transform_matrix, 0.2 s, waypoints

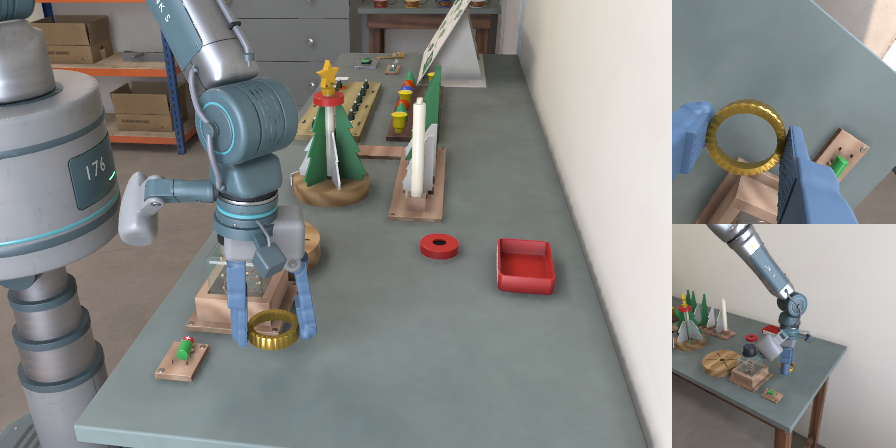R 525 -386 56, -9 -1 -100, -96 -27 8, 58. Base. Camera 721 -983 500, -13 88 -45, 99 14 -3
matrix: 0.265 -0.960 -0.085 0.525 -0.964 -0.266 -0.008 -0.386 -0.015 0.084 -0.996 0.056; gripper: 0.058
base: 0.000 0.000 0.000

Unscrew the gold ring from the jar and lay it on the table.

matrix: 0.189 -0.979 -0.082 0.530 -0.982 -0.189 -0.007 -0.398 -0.008 0.082 -0.997 0.010; gripper: 0.048
